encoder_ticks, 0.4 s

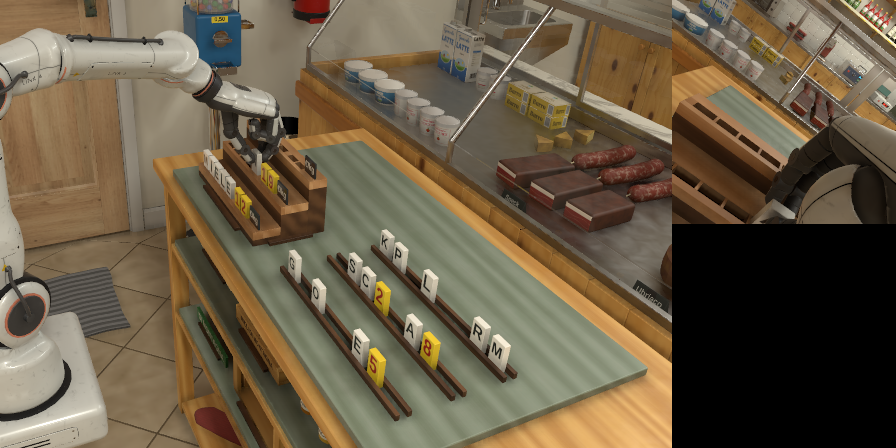R joints -32 -5 108 -48 45 39, 594 250 141, 18 1 -98, 98 4 18, 7, tips 21 52 176, 33 80 177, 9 79 178, -14 61 79, -31 59 72. Torso joints 345. Base. Camera 86 -1033 784, 42 75 -51, 89 -45 6
1685,1997,3277,1505,2559,2493,7,21,52,176,33,80,177,9,79,178,-14,61,79,-31,59,72,345,0,0,2048

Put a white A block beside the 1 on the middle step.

1682,1996,3296,1486,2540,2534,0,22,68,171,32,74,175,8,72,174,-14,61,79,-30,58,73,345,0,0,2048
